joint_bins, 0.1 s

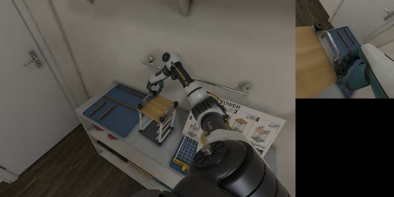R joints 31 52 70 76 -87 -55, 480 -522 255, 0 0 -100, 73 68 0, 20, tips 15 29 124, 24 64 125, 6 64 125, -10 40 65, -21 39 59. Torso joints 459. Base. Head -43 43. Camera 53 -63 786, 53 -50 -68, -68 -73 0

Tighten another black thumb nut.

121 131 135 129 136 141 10 128 129 128 128 128 128 128 128 128 128 128 128 128 128 128 128 128 128 128 128 128
